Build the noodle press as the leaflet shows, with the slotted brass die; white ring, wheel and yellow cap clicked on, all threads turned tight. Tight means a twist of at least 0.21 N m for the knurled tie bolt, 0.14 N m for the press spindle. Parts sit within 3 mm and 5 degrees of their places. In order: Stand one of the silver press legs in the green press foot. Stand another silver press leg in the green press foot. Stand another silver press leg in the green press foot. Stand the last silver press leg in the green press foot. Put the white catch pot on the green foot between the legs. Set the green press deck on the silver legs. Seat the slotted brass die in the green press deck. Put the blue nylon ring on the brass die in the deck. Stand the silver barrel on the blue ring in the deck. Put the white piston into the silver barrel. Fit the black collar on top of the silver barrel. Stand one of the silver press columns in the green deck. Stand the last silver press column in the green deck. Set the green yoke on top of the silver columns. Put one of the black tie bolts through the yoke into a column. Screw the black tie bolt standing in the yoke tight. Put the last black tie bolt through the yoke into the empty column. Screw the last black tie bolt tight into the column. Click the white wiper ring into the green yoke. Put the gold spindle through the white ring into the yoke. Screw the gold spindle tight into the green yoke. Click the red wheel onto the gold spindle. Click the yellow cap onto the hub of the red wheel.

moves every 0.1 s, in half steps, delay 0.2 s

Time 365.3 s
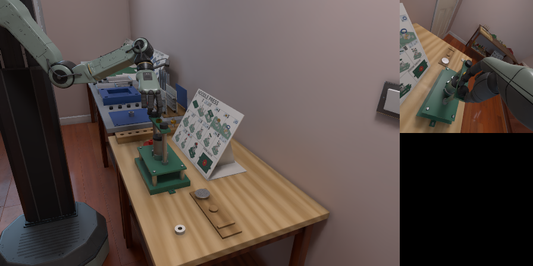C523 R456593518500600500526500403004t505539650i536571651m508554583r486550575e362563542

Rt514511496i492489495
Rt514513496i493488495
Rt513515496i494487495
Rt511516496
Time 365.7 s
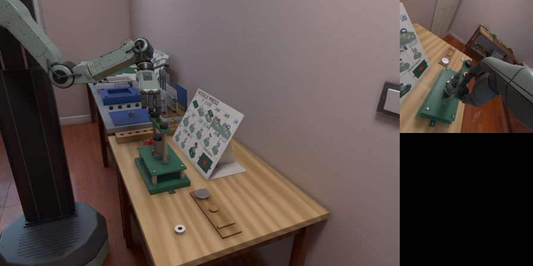C523 R456593518500600500526500403011t511534649i528575650m508554583r486550575e362563542

Rt504500499i497501500
Rt502498499i499504500
Rt501496499i499505500
Rt498498500i503503500
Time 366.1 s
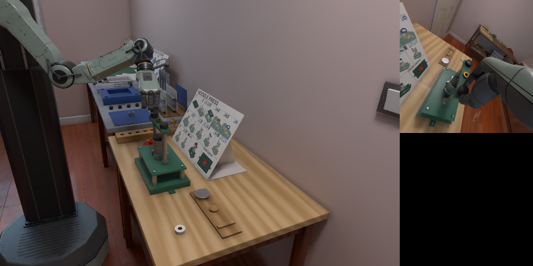C523 R456593518500600500526500404016t518531649i521578650m508554583r486550575e362563542

Rt491500500i510500500
Rt484506500i515495500
Rt483509500i515491500
Rt490510500i508491500
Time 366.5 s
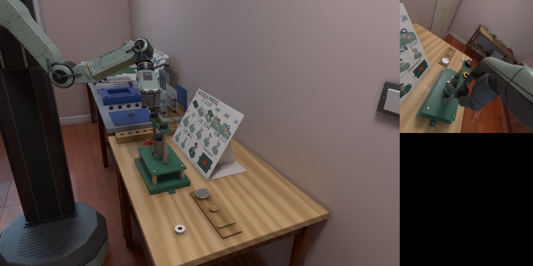C523 R456593518500600500526500403019t513529649i528580650m508554583r486550575e362563542

Rt501511500i500490499
Rt510514499i493487496
Rt512514498i492485495
Rt513508499i493489496
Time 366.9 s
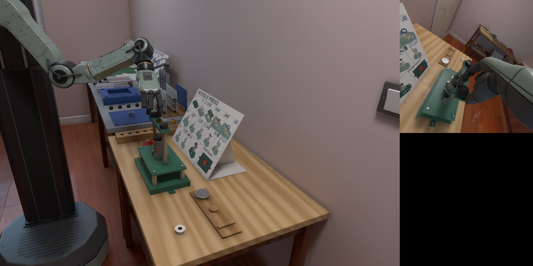C523 R456593518500600500526500403002t501541649i539570650m508554583r486550575e362563542

Rt513507500
Rt514508499i493490496
Rt514509498i492489495
Rt515510497i492489495
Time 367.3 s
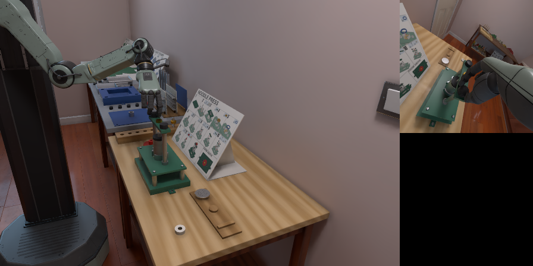C523 R456593518500600500526500403004t505539649i536571651m508554583r486550575e362563542

Rt514512496i492488495
Rt514514496i493487495
Rt513515496i495487495
Ri497486496
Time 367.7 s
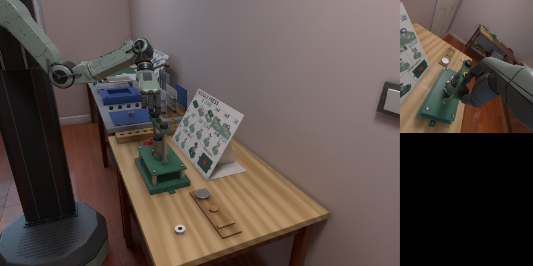C523 R456593518500600500526500403012t513533649i527575651m508554583r486550575e362563542

Rt503499500i498502500
Rt501496499i499505500
Rt499496499i501505499
Rt493499500i506502500
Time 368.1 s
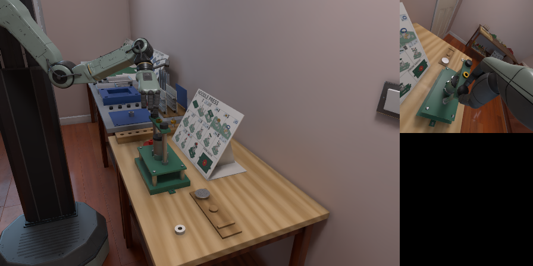C523 R456593518500600500526500404016t519531650i521578651m508554583r486550575e362563542

Rt486503500i513497500
Rt483508500i516492500
Rt487510500i512491500
Rt497511500i504491499
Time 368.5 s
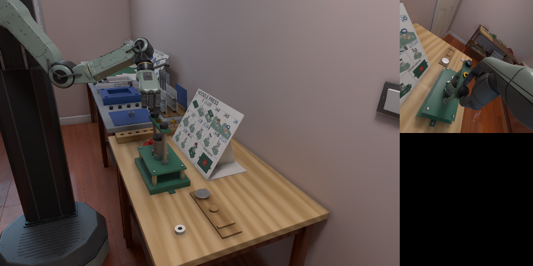C523 R456593518500600500526500403017t508530649i531579650m508554583r486550575e362563542

Rt507513499i496488497
Rt512514499i492486496
Rt513508500i493489497
Rt513507500i493489497
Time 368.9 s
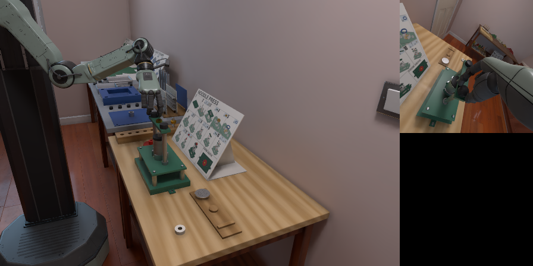C523 R456593518500600500526500403001t502542649i538569650m508554583r486550575e362563542

Rt513508499i493489496
Rt513509498i492489495
Rt514510497i492489495
Rt514512496i492489495
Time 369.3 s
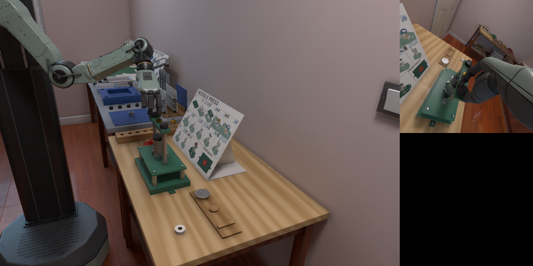C523 R456593518500600500526500403006t506538650i535571651m508554583r486550575e362563542

Rt514513496i493488495
Rt513515496i494487495
Rt511516496
Rt504500499i497501500
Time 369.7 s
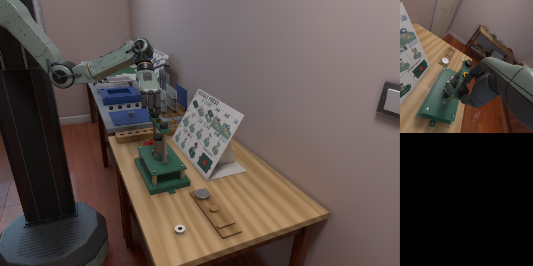C523 R456593518500600500526500403013t514533649i525576650m508554583r486550575e362563542

Rt502497499i499504500
Rt501496499i500505500
Rt496498500i504503500
Rt489501500i511499500
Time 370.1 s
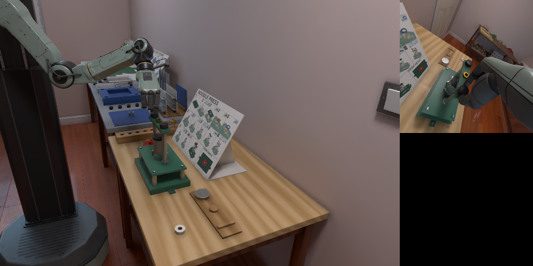C523 R456593518500600500526500404017t518530649i521578650m508554583r486550575e362563542

Rt484507500i516494500
Rt484510500i514491500
Rt493510500i507491499
Rt503512499i498489498
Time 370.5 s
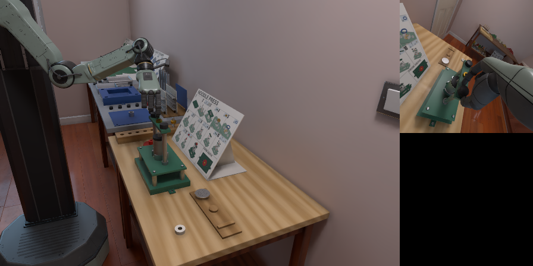C523 R456593518500600500526500403014t505532649i536577650m508554583r486550575e362563542

Rt511514499i492486497
Rt512513499i492486496
Rt513508500i493489496
Ri493490496
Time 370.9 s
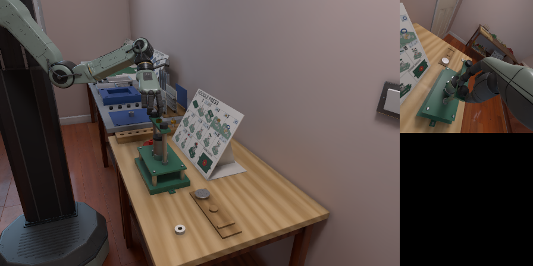C523 R456593518500600500526500403001t502541649i538569650m508554583r486550575e362563542

Rt514508498i492490495
Rt514509497i492489495
Rt515510497i492489495
Rt514512496i492488495
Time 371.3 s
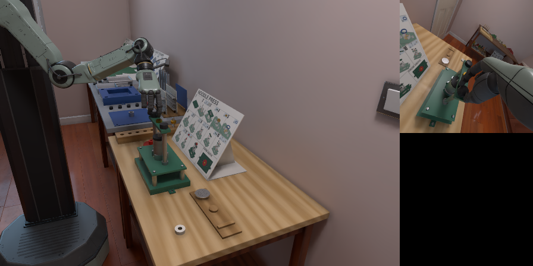C523 R456593518500600500526500403007t507538649i534573651m508554583r486550575e362563542

Rt514514496i494487495
Ri496486496
Rt510516496i498486496
Rt503498500i498503500
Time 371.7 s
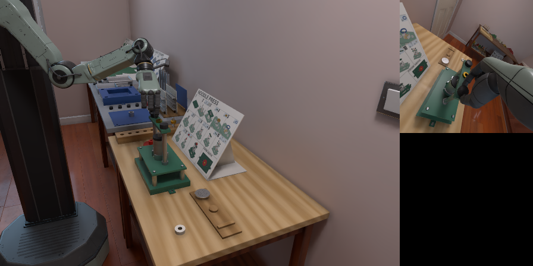C523 R456593518500600500526500403013t516532649i524576650m508554583r486550575e362563542

Rt501496500i499505500
Rt498497500i502505500
Rt492499500i508501500
Rt485504500i514496500
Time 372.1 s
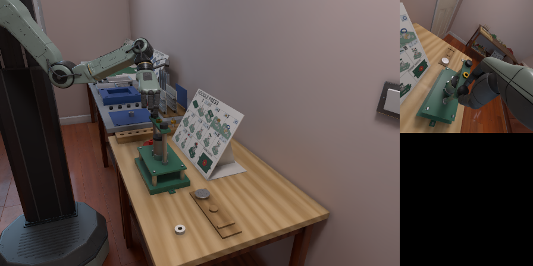C523 R456593518500600500526500404018t519529649i521580650m508554583r486550575e362563542

Rt483509499i516492499
Rt489510499i511491499
Rt499511500i502490499
Rt508513500i494487498
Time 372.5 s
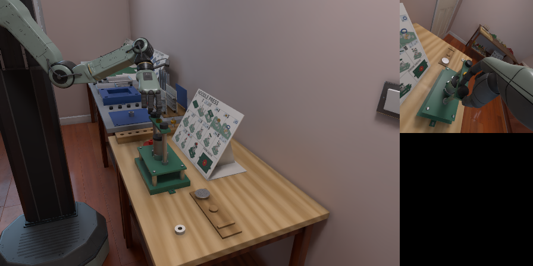C523 R456593518500600500526500403011t502534649i538575650m508554583r486550575e362563542

Rt512514499i491486496
Rt513508499i493489496
Rt513508499i493490496
Rt514508499i493490496
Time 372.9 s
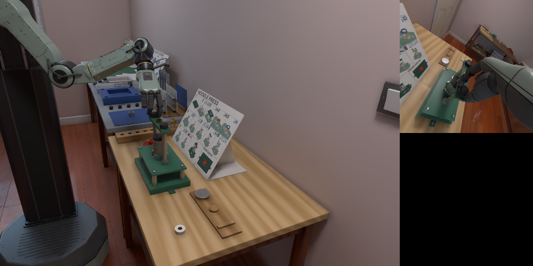C523 R456593518500600500526500403001t502541649i537569650m508554583r486550575e362563542

Rt514509498i492490495
Rt514510497i492489495
Rt514512496i492489495
Rt514513496i493488495
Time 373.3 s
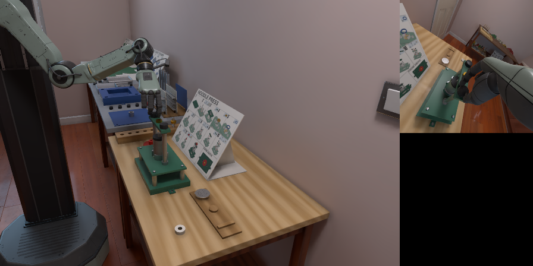C523 R456593518500600500526500404008t508536649i532573650m508554583r486550575e362563542

Rt514515496i495487495
Rt513516496i497487496
Rt507499500i497502500
Rt505496500i498505500
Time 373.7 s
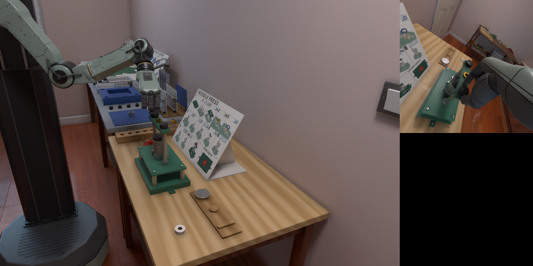C523 R456593518500600500527500404013t513533649i523576650m508554583r486550575e362563542

Rt503496500i499505500
Rt496498500i505502500
Rt488502500i512498500
Rt483507500i516493500
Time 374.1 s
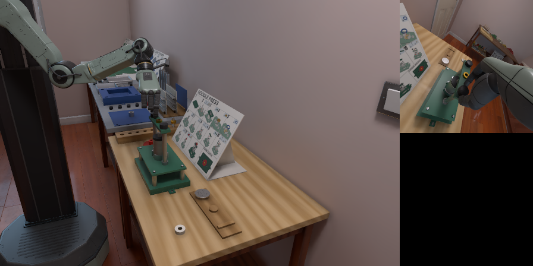C523 R456593518500600500526500404020t518529649i521581650m508554583r486550575e362563542

Rt485510500i513491500
Rt495511499i506491499
Rt505513500i497489498
Rt512514499i492486496
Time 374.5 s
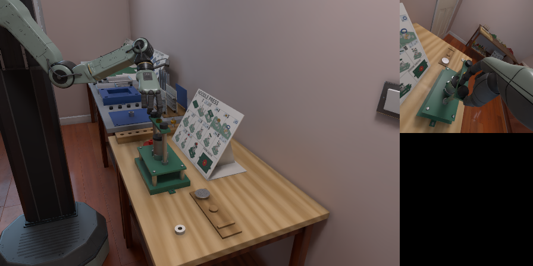C523 R456593518500600500526500403009t499536649i539573650m508554583r486550575e362563542

Rt513508500
Rt513508499i493489496
Rt513508499i493490496
Rt514508499i492490496
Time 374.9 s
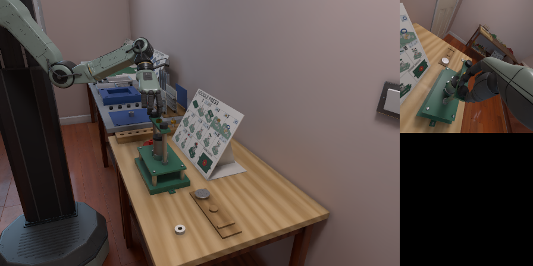C523 R456593518500600500526500403002t503541649i537569650m508554583r486550575e362563542

Rt516509498i492490495
Rt517509497i492490495
Rt518511497i493489495
Rt518512497i493488496
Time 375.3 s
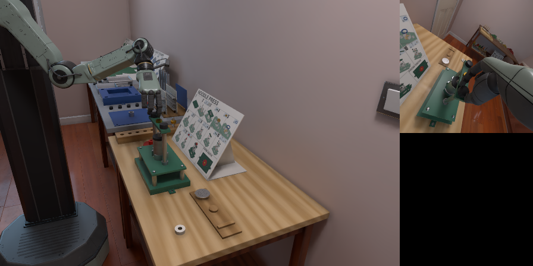C523 R456593518500600500527500404006t504538648i531572650m508554583r486550575e362563542

Rt518513497
Rt511498501i495502500
Rt506495500i498504500
Rt503493500i500507500
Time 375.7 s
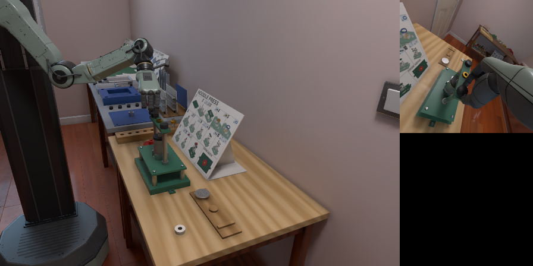C523 R456593518500600500526500404010t515535648i522575650m508554583r486550575e362563542

Rt498496500i503504500
Rt491500500i510500500
Rt484505500i515495500
Rt483509500i515491500
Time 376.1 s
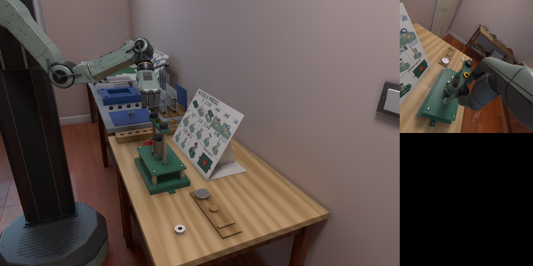C523 R456593518500600500526500403020t517529649i523581650m508554583r486550575e362563542

Rt491510500i509491500
Rt501511500i500490499
Rt510514499i493487496
Rt512514499i492486496
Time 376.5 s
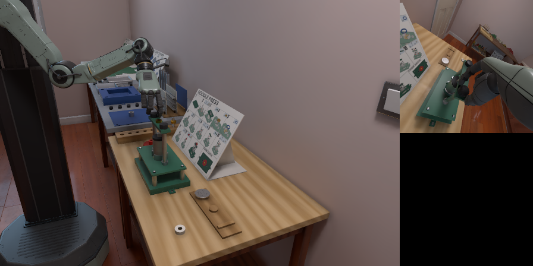C523 R456593518500600500526500403006t500538649i540571650m508554583r486550575e362563542

Rt513508500i493490497
Rt514508499i493490496
Rt514508499i492490496
Rt515509498i492490495
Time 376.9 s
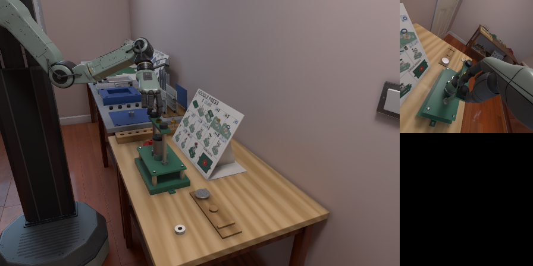C523 R456593518500600500526500404003t503539649i536570651m508554583r486550575e362563542

Rt515511497i492490495
Rt517512497i493490495
Rt517513497i493490496
Rt514514496
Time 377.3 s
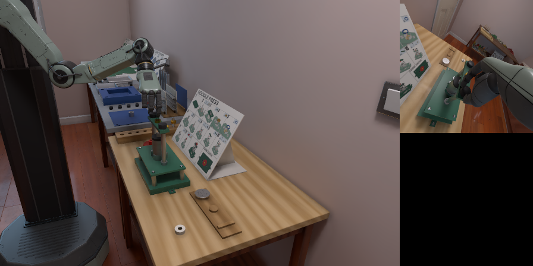C523 R457593518500600500527500404009t510535649i528572650m508554583r486550575e362563542

Ri497490497
Rt502508497i499495498
Rt501498499i499504500
Rt501491500i499511501
Ri498511502
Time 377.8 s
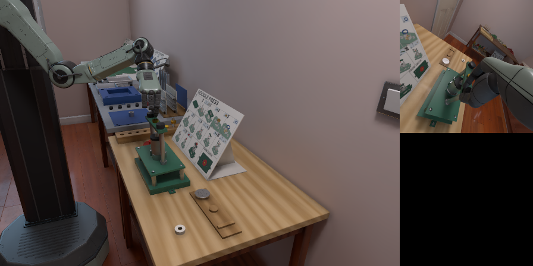C523 R457593518500600500527500404006t519537648i522570649m508554583r486550575e362563542

Rt500493501
hold
hold
hold
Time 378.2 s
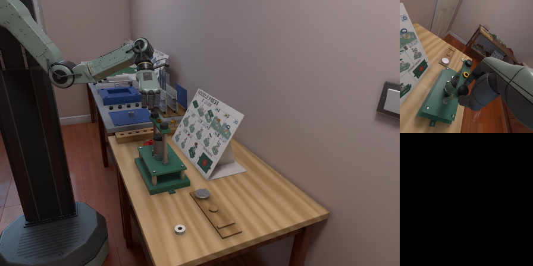C523 R456593518500600500526500403020t519528649i521581650m508554583r486550575e362563542

Rt500501500m500500502r500499502
Ri499502500r500498505
Rt500501500m499500503
Ri499502500m499500503
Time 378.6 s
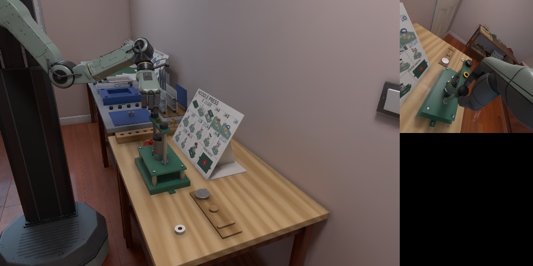C523 R456593518500600500526500403021t519528649i521582651m509554585r486550576e362563542

Rt500496500i499505499
R500494500500498500500
R500478500m500499501
R501464490500496500500m500499501
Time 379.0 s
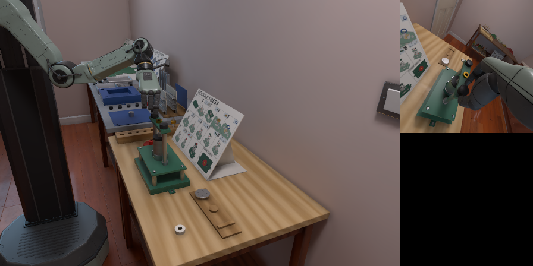C523 R456593518500600500526500404024t519527649i520586650m508554588r486548580e362563542

R503456465500490500500m500499501
R505456445502486500500
R505460435502484500500m500500501
R506466439500484500500
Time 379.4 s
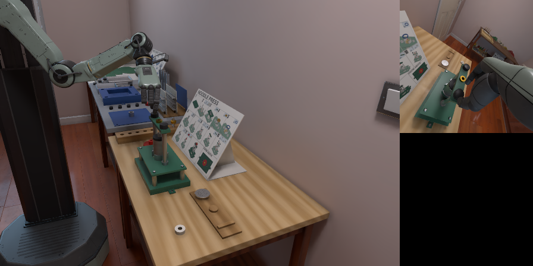C523 R457585513500600500532500405027t519525649i519588650m508553589r486548580e364562539

R506476453500488500500
R502486471498492500500
R500494488
hold
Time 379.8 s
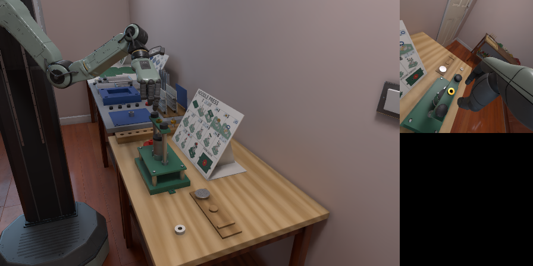C523 R458579501500600501542501409027t519524649i519588650m508553590r486548580e365561533

hold
hold
B505500502
B515500506
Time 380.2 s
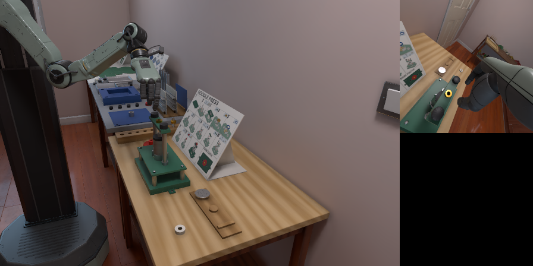C523 R458578500500600500542500409027t519524649i519588650m508553590r486548580e365561533

B527500510
B537500515
B545501519
B552501522
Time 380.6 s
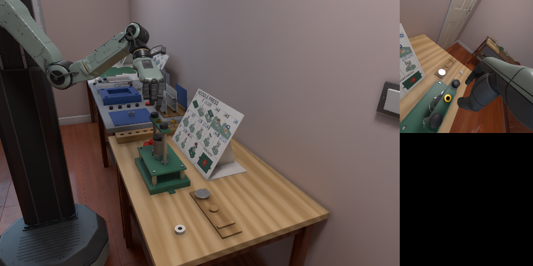C523 R463578495500600499545499411027t519524649i519588650m508553590r486548580e370561525

R500500502 B555501521
B554501521
B552501520
B547501518
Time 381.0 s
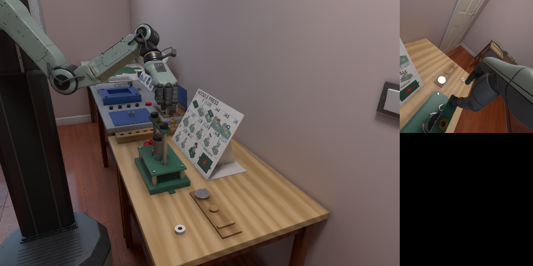C523 R477578485500600500551500414027t519524649i519588650m508553590r486548580e381561509

B538501515
B528500510
R497496504500500500500 B516500505
hold
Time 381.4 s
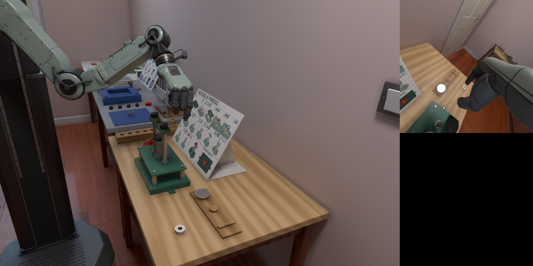C523 R487579476500600500554500416027t519524649i519588650m508553590r486548580e390561496

hold
hold
hold
hold
